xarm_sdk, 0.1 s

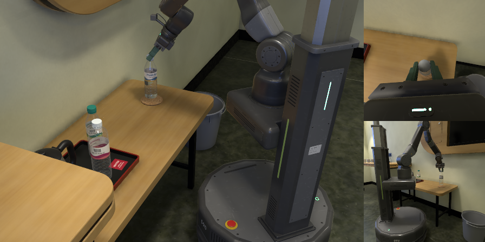R 506 320 728, 29 52 -80, 88 -48 0, 30. Camera -1026 803 1408, 78 -32 -53, -37 -93 2
arm.set_servo_cartesian([506.1, 319.9, 728.2, -180.0, -36.6, 61.1])
arm.set_gripper_position(232)

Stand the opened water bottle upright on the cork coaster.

arm.set_servo_cartesian([511.0, 313.1, 710.0, -180.0, -36.5, 60.4])
arm.set_gripper_position(11)
